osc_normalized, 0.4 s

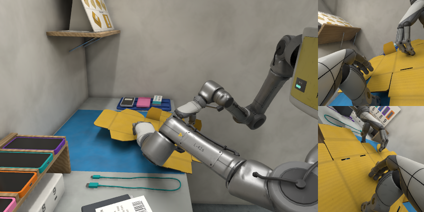R 531 -163 869, 24 -1 -97, 86 46 21, 66, tips 12 10 134, 25 92 135, 7 92 135, -11 93 131. L 679 -30 891, 19 -58 -79, -25 75 -61, 66, tips 12 -10 134, 25 -92 136, 7 -92 135, -11 -93 131. Base. Camera 633 731 1316, -1 -94 -34, -100 0 3

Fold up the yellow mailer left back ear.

[0.018, -0.002, -0.006, 0.016, 0.241, -0.004, -0.27, 0.003, 0.005, -0.007, 0.000, 0.000, 0.000, 0.000, 0.000, 0.000, 0.000, 0.000, 0.000, -0.002, -0.049, 0.029, 0.000, 0.000, 0.000, -0.27, 0.000, 0.000, 0.000, 0.000, 0.000, 0.000, 0.000, 0.000, 0.000, 0.000, 0.000, 0.000, 0.000, 0.000, 0.000]
